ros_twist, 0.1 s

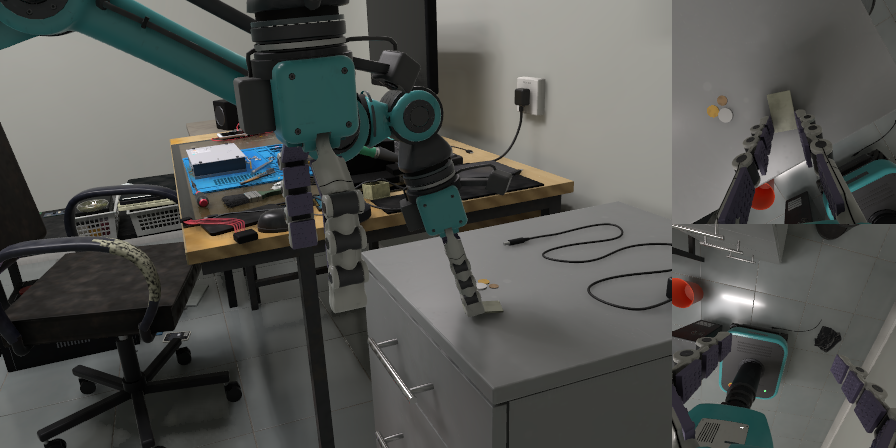R 555 -127 926, 0 0 -100, 0 -100 0, 116. L 804 98 750, 25 -9 -96, -34 -94 0, 29. Camera 462 -525 1108, 24 91 -33, 95 -29 -9

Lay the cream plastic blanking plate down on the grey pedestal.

right_twist: {linear: {x: 0.000, y: 0.000, z: 0.000}, angular: {x: 0.00, y: 0.00, z: 0.00}}
right_gripper: {position: 0.116}
left_twist: {linear: {x: 0.003, y: -0.004, z: -0.007}, angular: {x: 0.00, y: 0.00, z: 0.00}}
left_gripper: {position: 0.023}
